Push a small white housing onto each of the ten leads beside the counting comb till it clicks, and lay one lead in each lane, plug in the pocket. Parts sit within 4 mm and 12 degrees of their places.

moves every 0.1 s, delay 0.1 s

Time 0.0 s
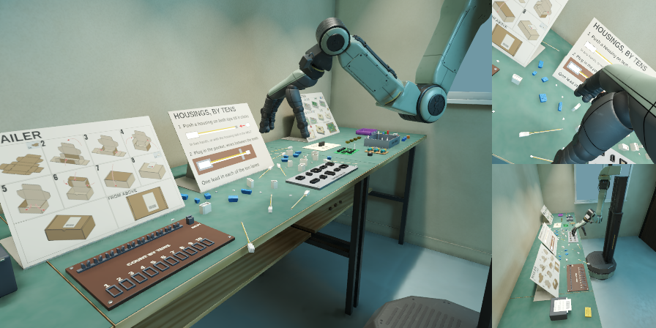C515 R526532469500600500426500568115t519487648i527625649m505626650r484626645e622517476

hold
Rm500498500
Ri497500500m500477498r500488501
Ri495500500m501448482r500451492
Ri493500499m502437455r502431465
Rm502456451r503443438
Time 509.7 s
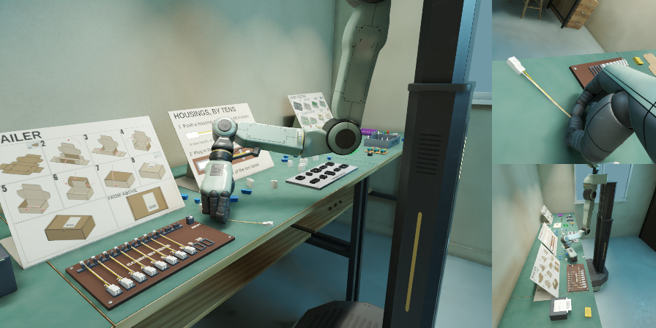C515 R483592452500600498483498402000t523549628i525564629m508553581r487549573e569540483

Rm500500497r500501497
R501501501
R500488501501501500500m500501498r500501498
R497474499500503500500
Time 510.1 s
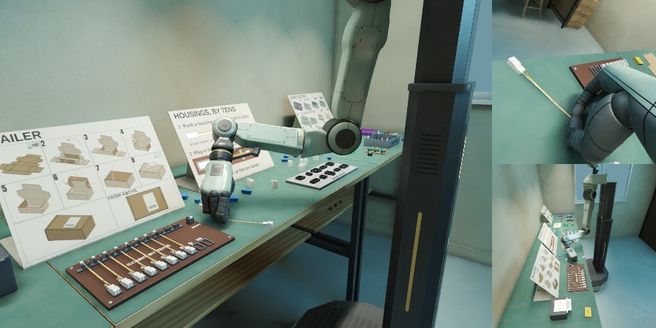C515 R483592452500600498483498402000t523549628i525564629m508553577r487550570e569540483

R483471493498511501500t501510495i502490495m500501499r500502499
R468477488497521502500
R461485486496525502500
R462491486495525502500
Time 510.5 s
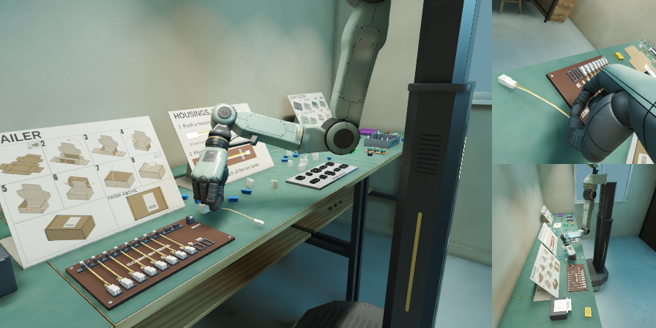C515 R476581449498600496466496406000t523550628i527563630m508554576r487552568e567540482

R470495488496521503500
R479496492498514503500
R490498496499507502500
hold
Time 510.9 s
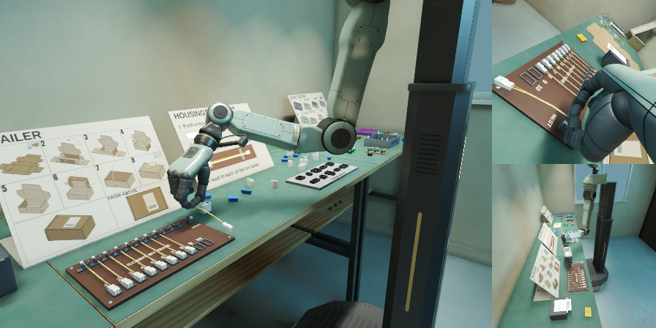C515 R462578444494600492440490421000t523550628i527563630m508554576r487552568e565539481

R500500500
hold
R501501499
R507509494500501500500
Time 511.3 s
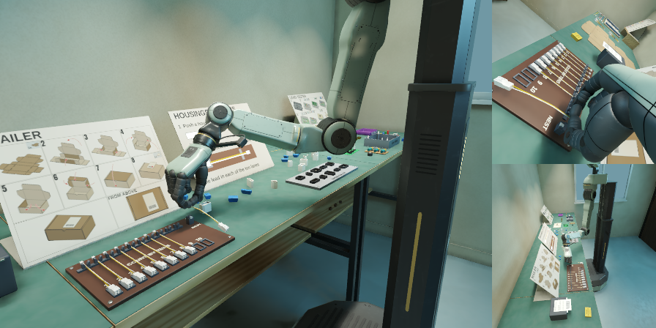C515 R462578444493599492438489422000t523550628i527563630m508554576r487552568e565539481

R512516489500502499500
R512517490t501511494
R507515494500501499500
R502509498
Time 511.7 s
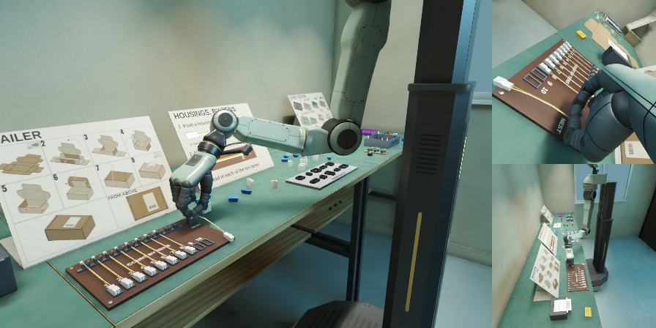C515 R465583440493599492437490423000t523550628i527563630m508554576r487552568e569540481

R499503501
hold
R499500501
hold
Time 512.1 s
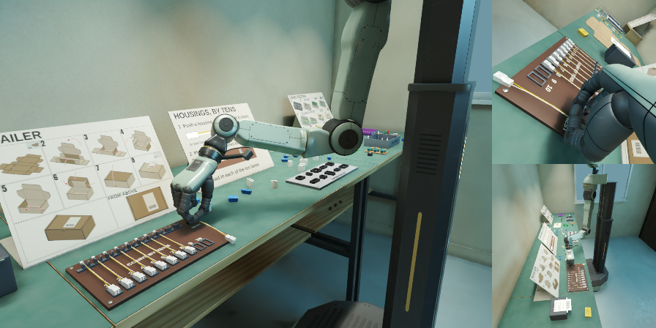C515 R466586440494600492436490424000t523550629i527563631m508554576r487552568e570540481

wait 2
R500499501
hold
R499500501
R499500501
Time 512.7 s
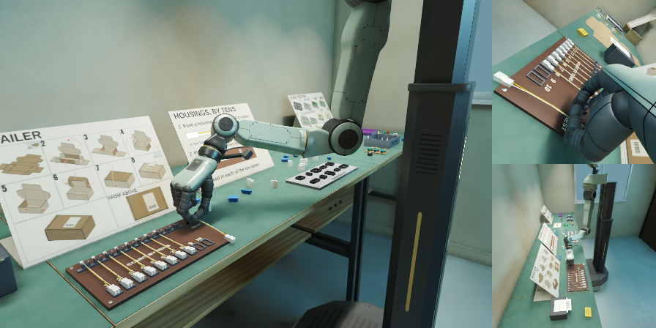C515 R465586440494600492436490424000t523550629i527563631m508554576r487552568e569540481

R499500501
R499500501
R499500501
hold
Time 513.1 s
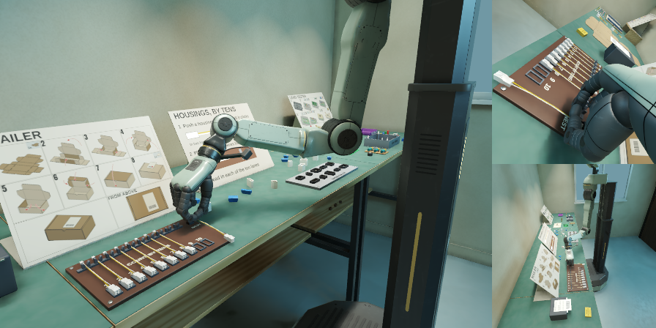C515 R465586441494600492436490424000t523550629i527563631m508554576r487552568e569540481

hold
hold
R498499501500499500500
R497499503500498500500
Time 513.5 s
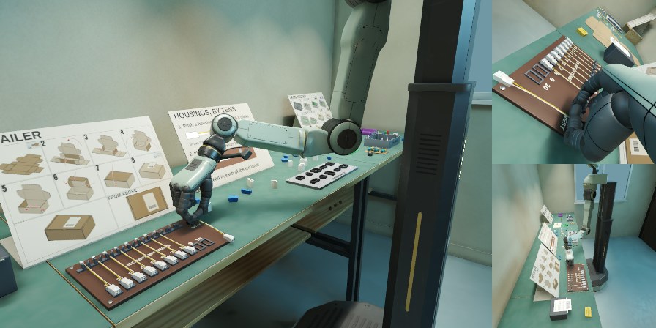C515 R465586441494600492436490424000t523550629i527563631m508554576r487552568e569540481

R496500504
R495500504
Rt501509495i499491495
R496499503t501507496i499493496m500500502r500499501
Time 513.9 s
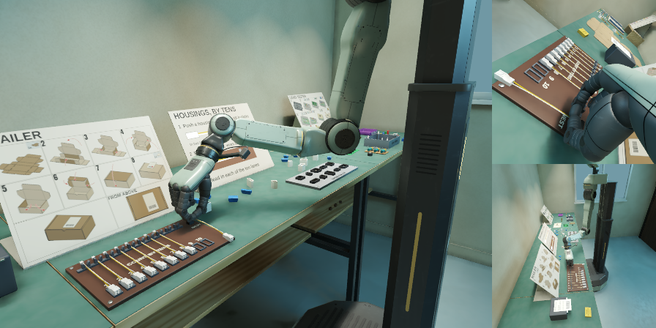C515 R464586442495600492438491422000t524550629i527564631m508554576r487552568e567540481

Rt500506497i500494497m500499503r500499502
Rt500504498i501497498m500499504r500498503
Rm500499504r500499504
hold
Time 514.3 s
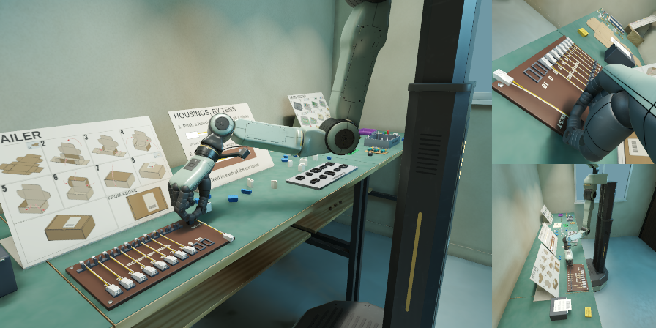C515 R464586442495600492438491422000t525550629i525564631m508553579r487551570e567540481

Rt498503498m500500503r500499503
Ri500496498
Rm500500502
R500500500
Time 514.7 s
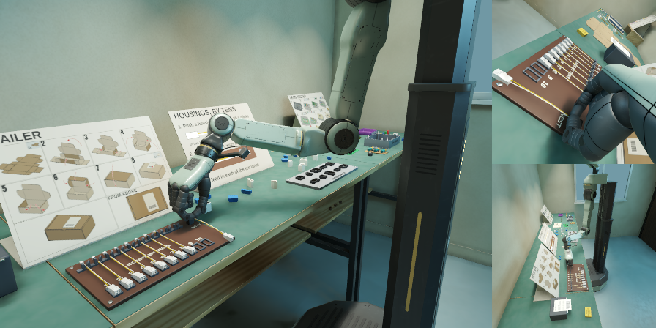C515 R464586442494600492438491422000t525550629i525564631m508553583r487549574e567540481

R502500498
R503499497
R503497498
R502489499
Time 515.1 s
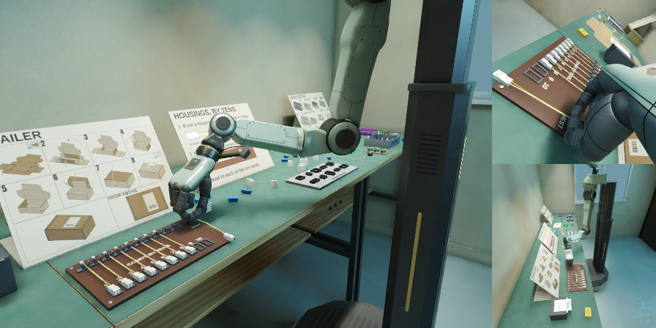C515 R464585441494600492437490423000t523550629i525564631m508552583r487549574e568540481

R499482499t500504498i501495498m500500499r500501499
R489479495i501495497m500500498
R477480490t500505497i501494496m500501497r500501498
R469490486t500506497r500500498
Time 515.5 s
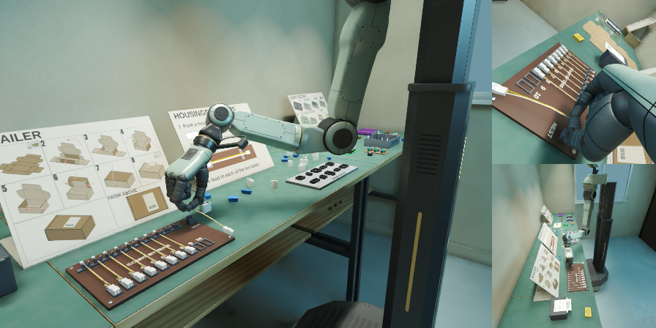C515 R461577440494600492437490423000t523550629i525564631m508552582r487550573e565539481

R467500484t500507496i501493496m500500498r500500498
R475507488m500500498
R486509494i502492495r500501499
R495506498t501508495i502491495
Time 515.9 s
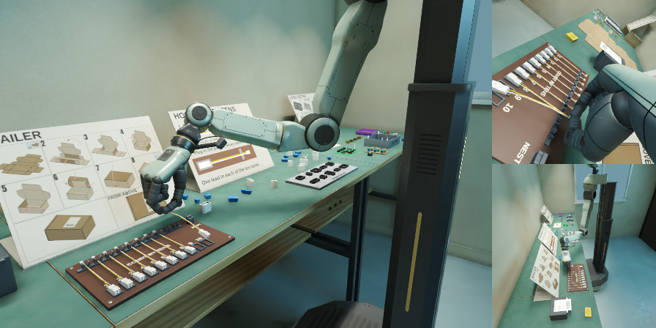C515 R449578435495600493437491422000t523550629i525564631m508553579r487550571e552536478

Rt501509495
Ri501491494r500500499
Rt500510494i501490494m500500499
Rt501511494r500500499
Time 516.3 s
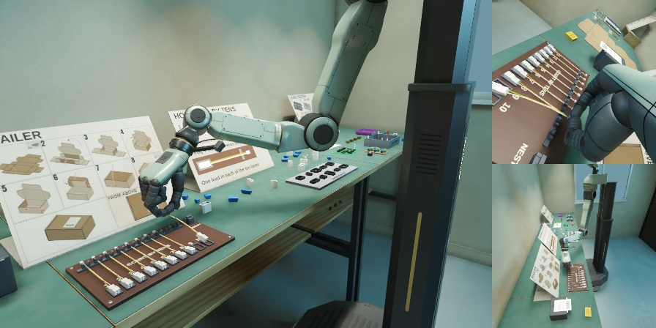C515 R448579434494600492437490423000t523550629i525563631m508553579r487551570e551536478

Ri502489493m500501498r500501499
R500500500501501499500t501512493r500501498
R499500500505505493500
R498501500509509489500t501508495i496493496
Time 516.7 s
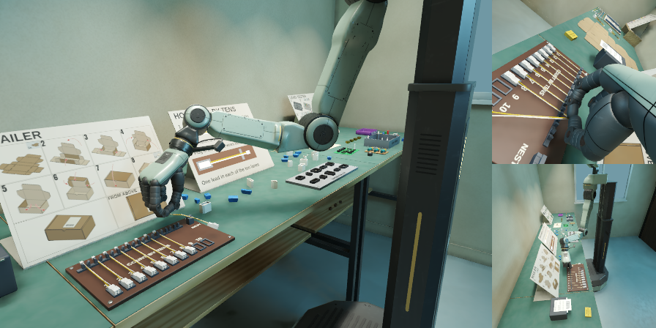C515 R448579434496600494436493424000t522552628i531560630m508554577r487552568e551536478

R497503498508506493500t502499500i494502501m500499503r500499503
R498506496t503498501i495502501m500498507r500498506
R500508498501499501500m500499508r500497508
R501509499t505509496i501492495m500500504r500499504
